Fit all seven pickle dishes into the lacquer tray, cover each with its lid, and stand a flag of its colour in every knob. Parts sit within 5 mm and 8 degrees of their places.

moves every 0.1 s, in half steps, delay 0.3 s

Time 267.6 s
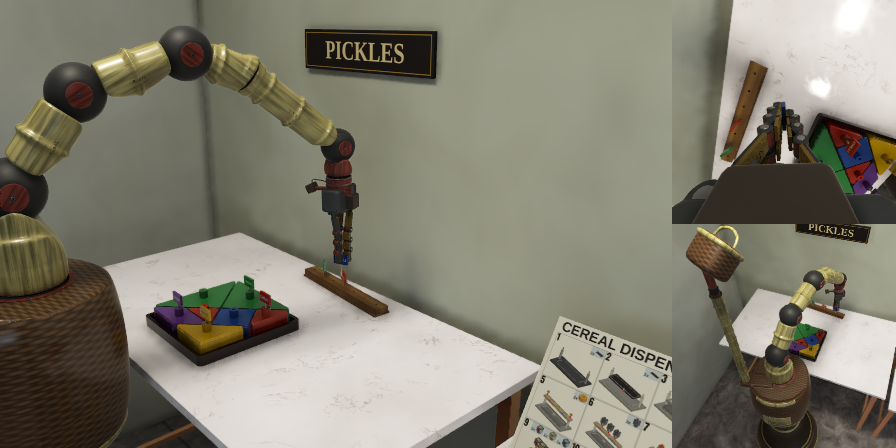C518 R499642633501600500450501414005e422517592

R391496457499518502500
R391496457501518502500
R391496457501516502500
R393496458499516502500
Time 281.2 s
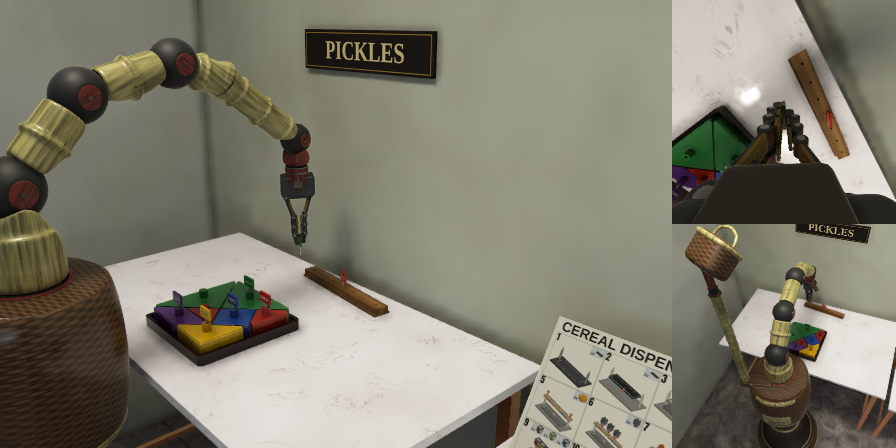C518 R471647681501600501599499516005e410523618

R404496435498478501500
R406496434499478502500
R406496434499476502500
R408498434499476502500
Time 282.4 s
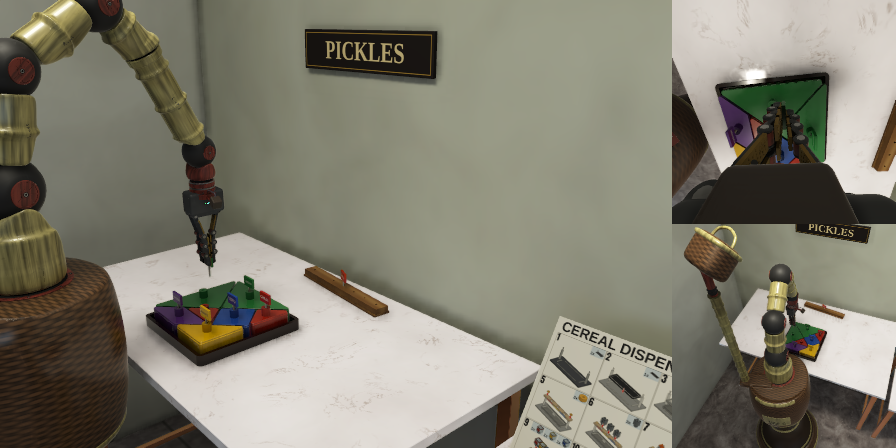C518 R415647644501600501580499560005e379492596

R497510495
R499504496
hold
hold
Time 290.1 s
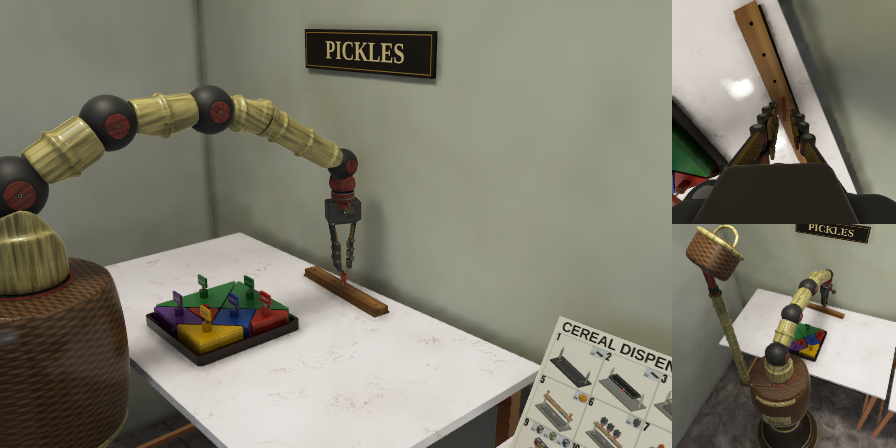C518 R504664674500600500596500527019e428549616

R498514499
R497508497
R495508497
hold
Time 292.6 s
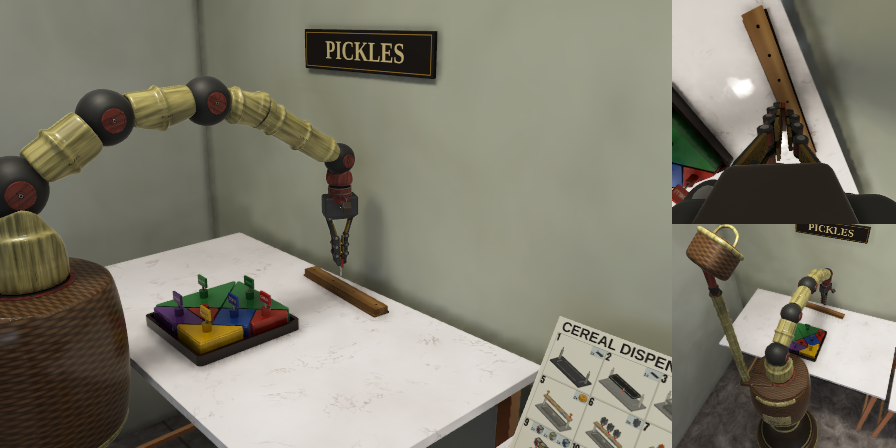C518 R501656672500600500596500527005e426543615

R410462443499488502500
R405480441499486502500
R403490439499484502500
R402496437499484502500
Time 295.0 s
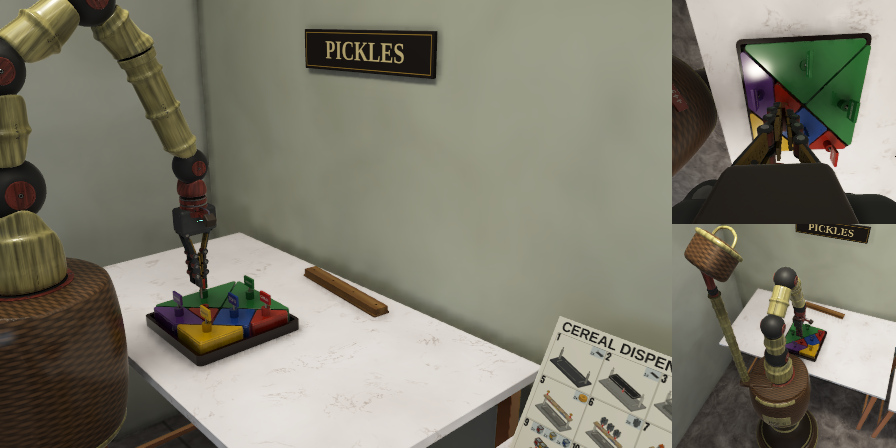C518 R416650618500600500577500564005e379489584

R501500498
hold
R501498498
hold
hold
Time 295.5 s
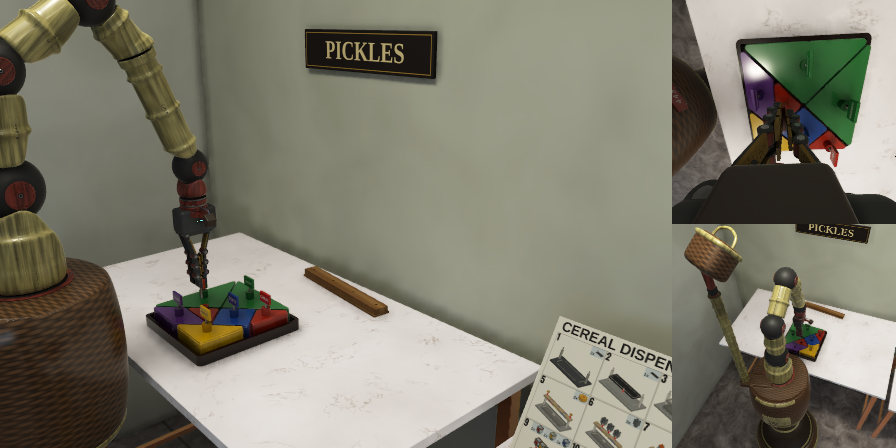C518 R416650618500600500577500564005e379490584

hold
R500500494
R504502491
R506504490
R506506490
R504506491
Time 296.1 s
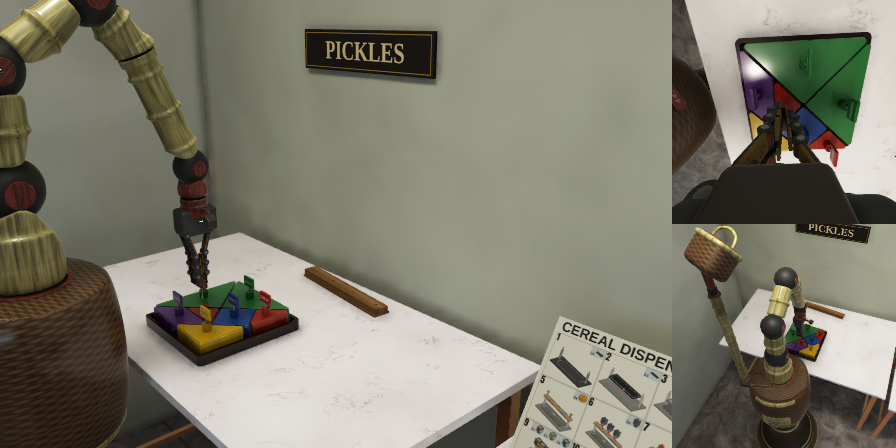C518 R416651618500600500577500564005e380490584

R501506496
R499508498
R499510498
R499508498
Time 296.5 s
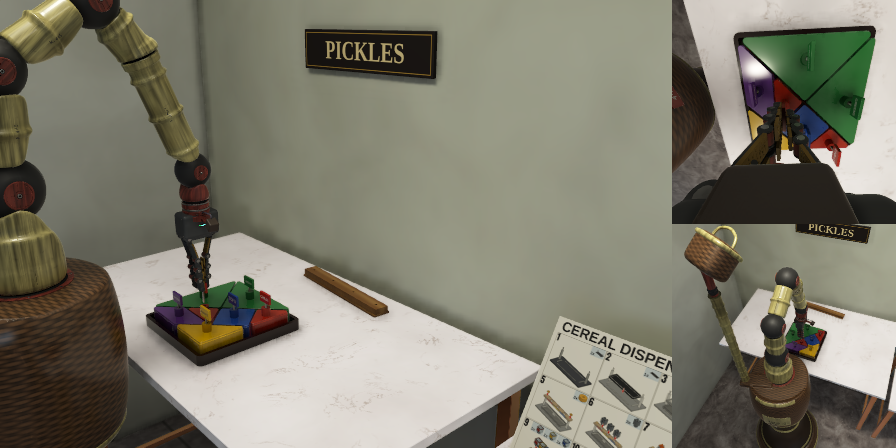C518 R417653616499600500577500564005e381491584

R499508498
R498508499
R499510498
R499510498
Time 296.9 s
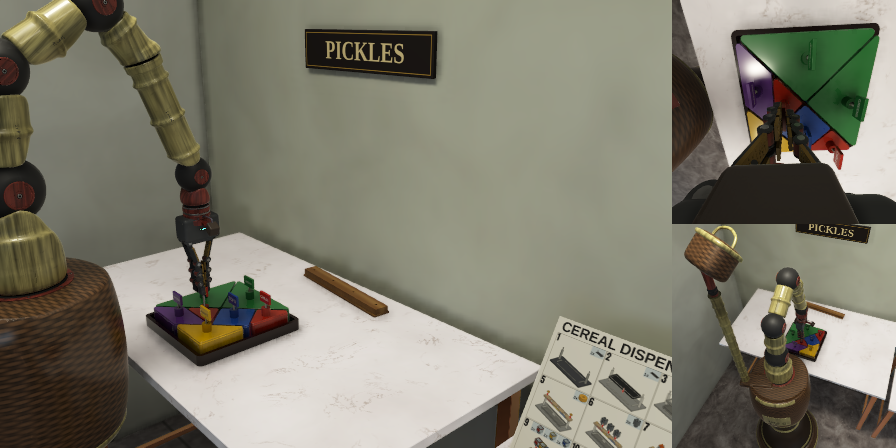C518 R418655616499600500577500564005e383492585

R499508498
R500508500
R500506500
R499502498500500500513
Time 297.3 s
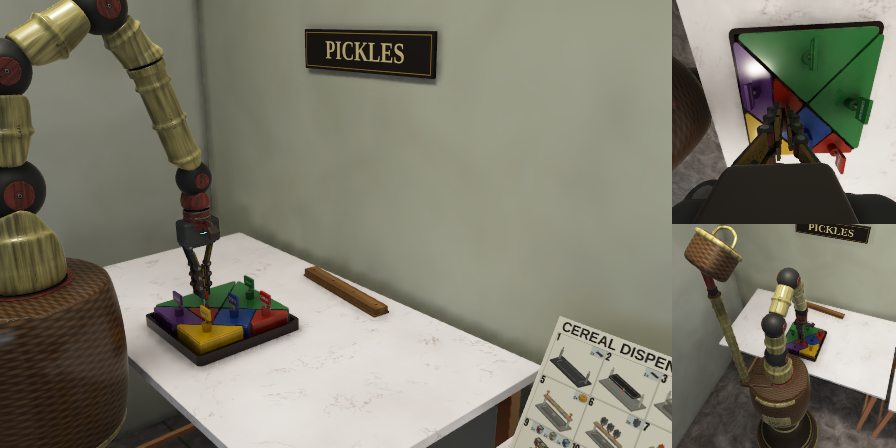C518 R417657616499600500577500564005e384494587

R499498498
hold
hold
hold
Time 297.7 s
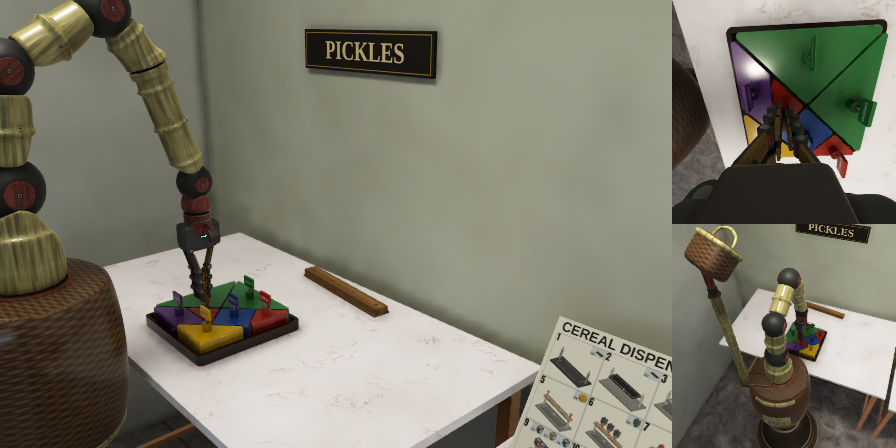C518 R418659617499600500577500564005e385495588

hold
hold
hold
hold
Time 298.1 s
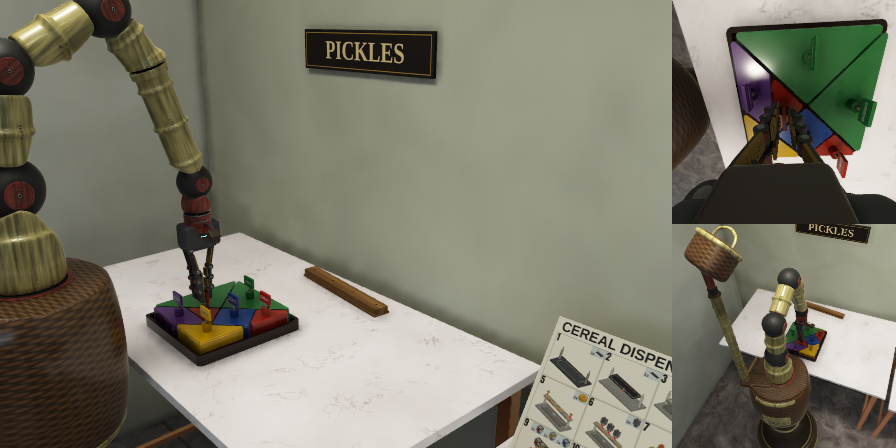C518 R418659617499600500577500564017e385495588

hold
R498490499
R499480498500500500540
R499456498500500500540
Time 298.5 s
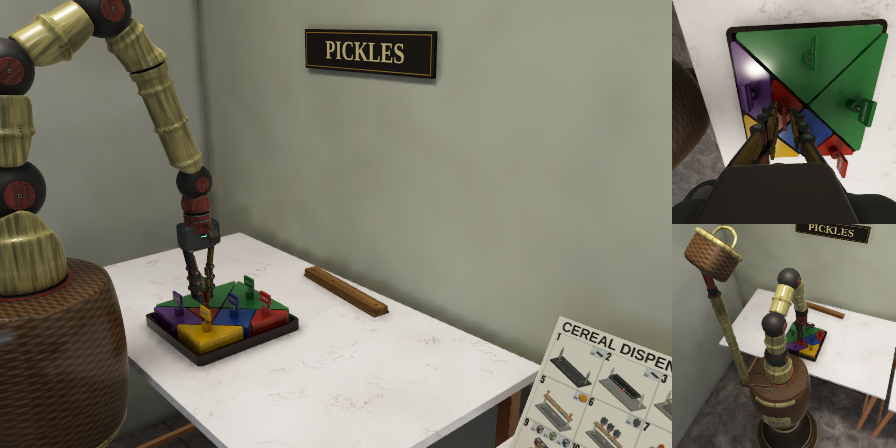C518 R418659617499600500577500564019e385495588

R501432498500500500540
R516412500500500500540
R534406501500500500540
R545404504500500500540
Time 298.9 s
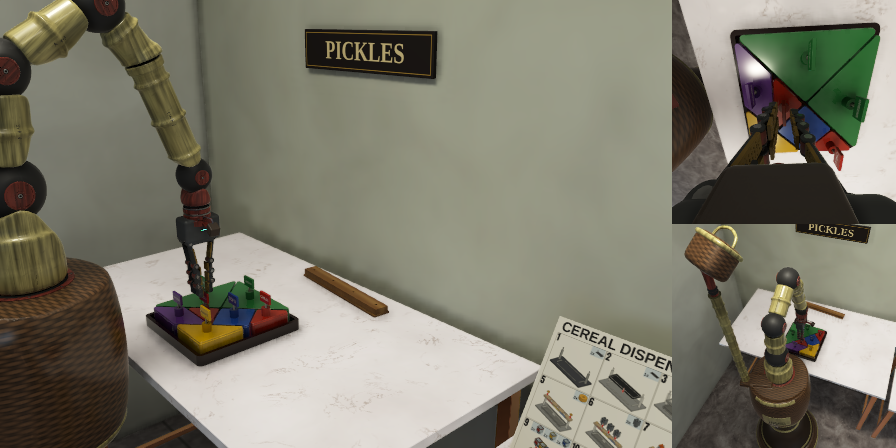C518 R418651617500600500577500564021e381490583

R542406503501500502540
R530412502500500500540
R514422498498500501540
R504444499498500501540
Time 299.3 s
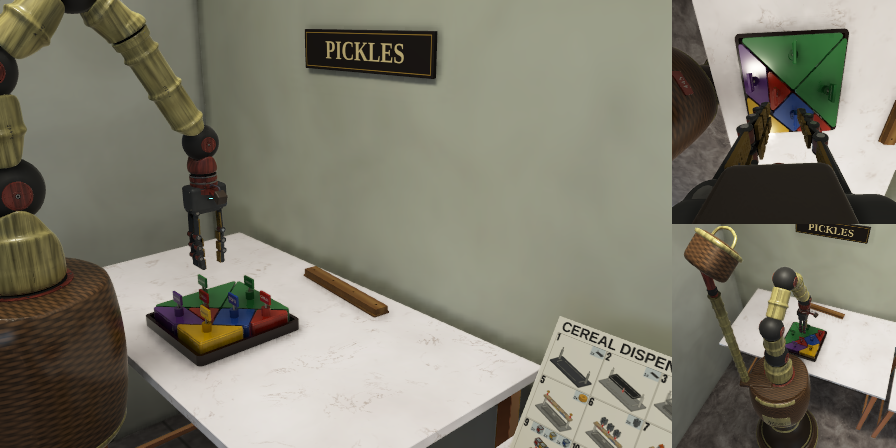C518 R424634617500600501577500564048e375483577

R500466500500500500540
R499486498500500500540
R499494498500500500540
R499498498500500500535
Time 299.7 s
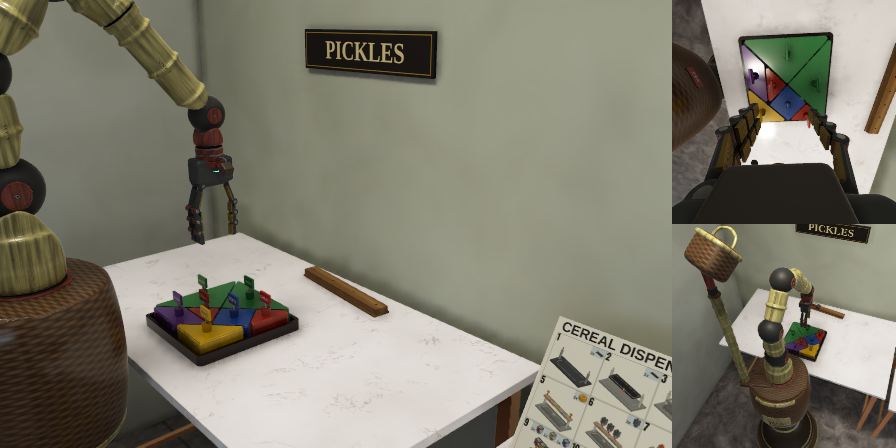C518 R427620617500600501577500564088e369478571

hold
hold
hold
hold
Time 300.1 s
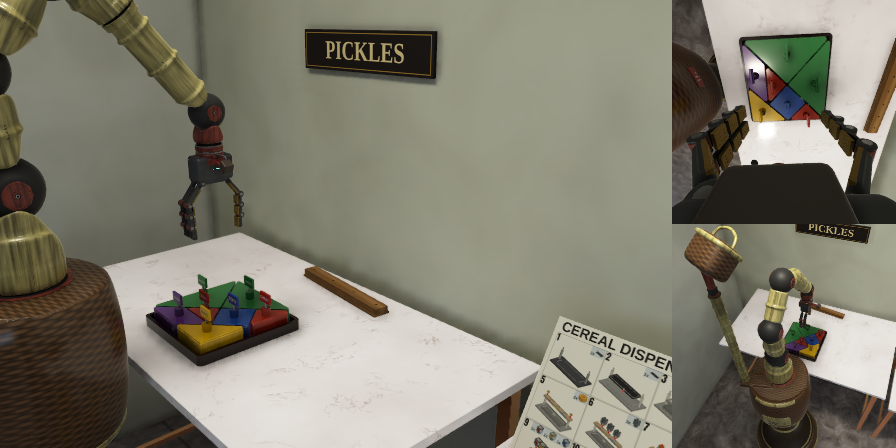C518 R428619617500600500577500564119e369478571

hold
hold
hold
hold
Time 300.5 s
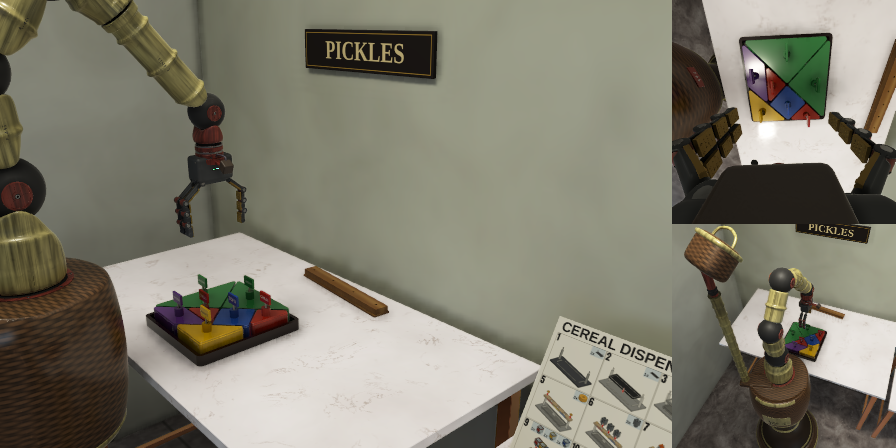C518 R427619617500600500577500564132e369478571

hold
hold
hold
hold
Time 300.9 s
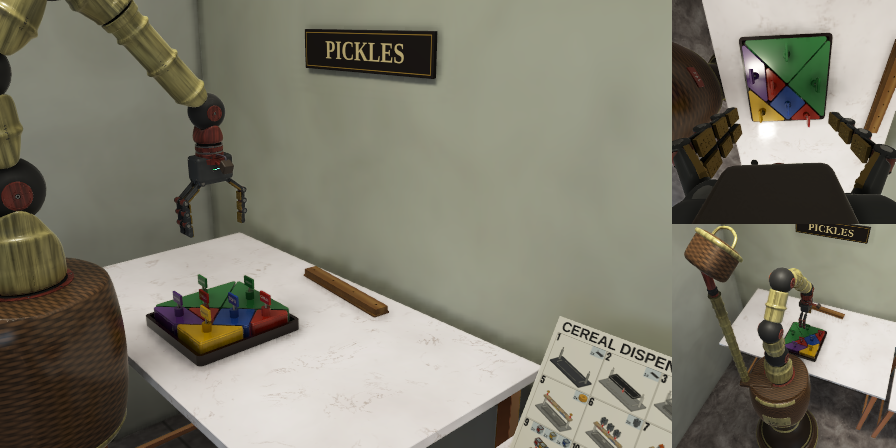C518 R427619617500600500577500564132e369478571

hold
hold
hold
hold
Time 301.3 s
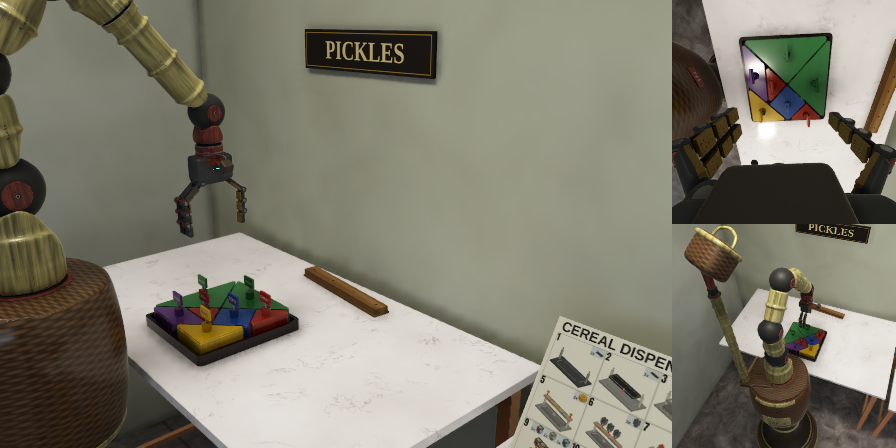C518 R427619617500600500577500564132e369478571

done
